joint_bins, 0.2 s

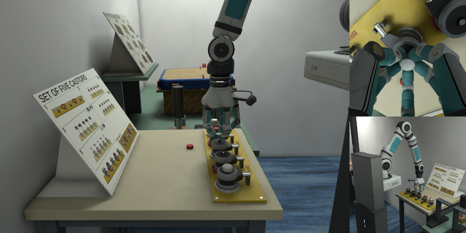R joints 13 30 131 1 19 -3, 433 -84 83, 0 0 -100, 98 -18 0, 18, tips 0 -18 146, 16 -6 146, 10 13 145, -10 14 146, -17 -5 146. Torso joints 752. Base. Camera 662 682 399, -12 -94 -31, -99 13 -4

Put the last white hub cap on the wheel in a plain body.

129 130 128 128 126 127 6 128 128 128 128 128 128 128 128 128 128 128 128 128 128 128 128 128 128 128
